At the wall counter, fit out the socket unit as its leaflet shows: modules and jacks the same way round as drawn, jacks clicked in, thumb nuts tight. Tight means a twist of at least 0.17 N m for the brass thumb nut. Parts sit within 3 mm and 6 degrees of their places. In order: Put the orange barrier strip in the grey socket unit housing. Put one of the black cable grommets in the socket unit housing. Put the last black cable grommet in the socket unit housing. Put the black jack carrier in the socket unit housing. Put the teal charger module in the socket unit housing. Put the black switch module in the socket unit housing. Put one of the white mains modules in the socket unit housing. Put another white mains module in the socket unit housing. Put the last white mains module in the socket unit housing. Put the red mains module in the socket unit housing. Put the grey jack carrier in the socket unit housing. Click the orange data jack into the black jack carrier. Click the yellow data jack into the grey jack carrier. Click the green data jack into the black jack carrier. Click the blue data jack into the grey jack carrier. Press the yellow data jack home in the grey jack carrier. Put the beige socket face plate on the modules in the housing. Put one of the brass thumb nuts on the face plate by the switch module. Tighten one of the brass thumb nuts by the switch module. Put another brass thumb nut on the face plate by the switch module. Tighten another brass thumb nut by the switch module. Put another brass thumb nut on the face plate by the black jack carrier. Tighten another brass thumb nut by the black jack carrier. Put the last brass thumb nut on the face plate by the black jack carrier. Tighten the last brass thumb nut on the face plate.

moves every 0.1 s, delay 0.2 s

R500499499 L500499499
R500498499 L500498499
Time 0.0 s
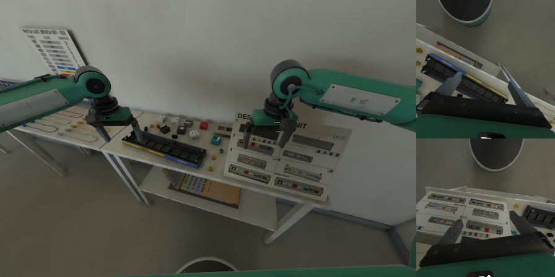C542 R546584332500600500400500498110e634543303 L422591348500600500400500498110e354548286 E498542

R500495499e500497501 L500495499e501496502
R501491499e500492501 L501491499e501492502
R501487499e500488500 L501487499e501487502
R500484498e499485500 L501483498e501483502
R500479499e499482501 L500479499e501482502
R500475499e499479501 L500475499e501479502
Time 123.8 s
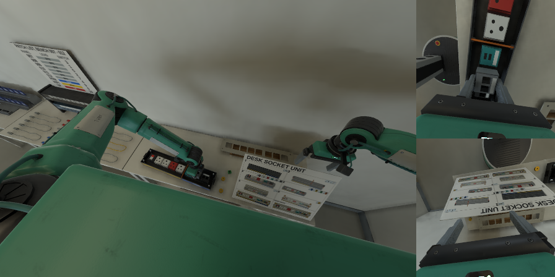C556 R605632307500600500403500525110e660560234 L484699326500600500536500593047e412588342 E514555

L500517500
L499514499
L499509499e499510495
L500503499500501499500
L499500499
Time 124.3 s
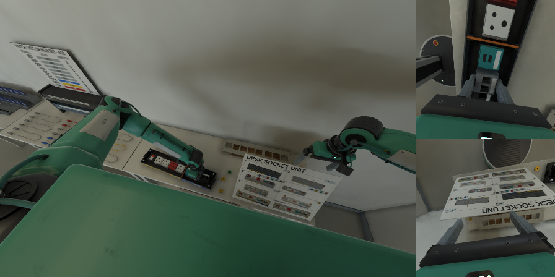C556 R605632307500600500403500525110e660560234 L484707326500600500536500593047e414593341 E514555

hold
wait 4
L500499500
hold
hold
L499502500
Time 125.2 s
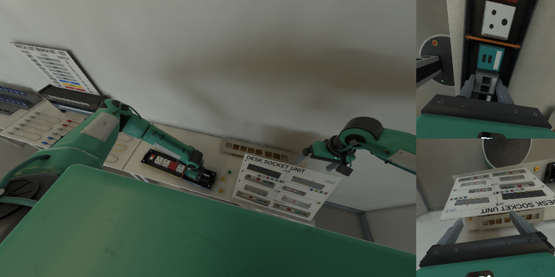C556 R605632307500600500403500525110e660560234 L484709326500600500537500593047e414595340 E514555

L499505500
L500505499501500500500
L500504499
hold
L499500500500500500511
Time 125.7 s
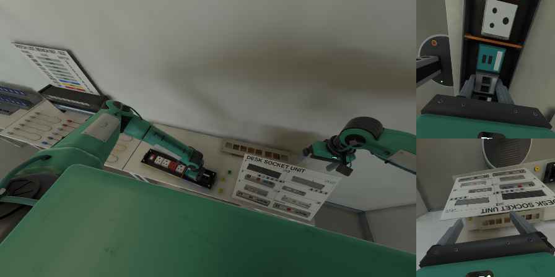C556 R605632307500600500403500525110e660560234 L484710326500600500537500593047e414596340 E514555

hold
hold
hold
hold
hold
hold
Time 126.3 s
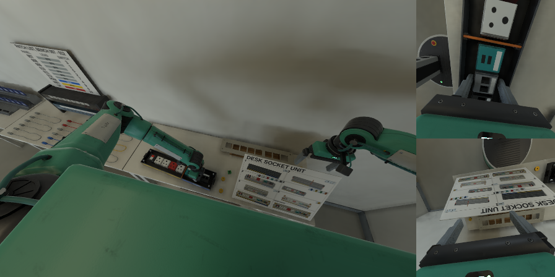C556 R605632307500600500403500525110e660560234 L484711326500600500537500593058e414596340 E514555

L499490499
L499479499
L499465500
L496458502500496500479
L487467513500480500500e477480499
L477482525500464500500e470489492
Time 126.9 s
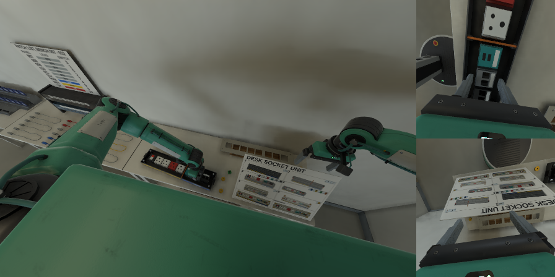C556 R605632307500600500403500525110e660560234 L484703326500600500537500593058e412591341 E514555

L471495531499456500500e467497487
L470500533499454500500e470500486
L470501533500453500500e474501486
L470501533500453500500e478501487
L470502533500453500500e480500488
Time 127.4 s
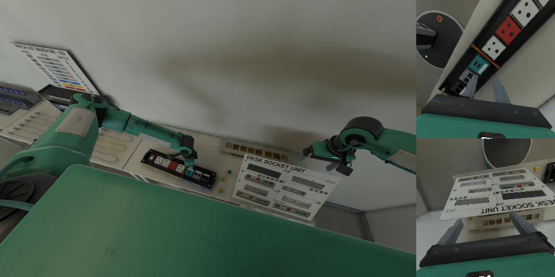C556 R605632307500600500403500525110e660560234 L473693339500600500476500597037e397586337 E514555

L471501533500453500500
L470501533500453500500
L470501532500454500500
L471501532501454500500e492501494
L471501532500454501500e495501496
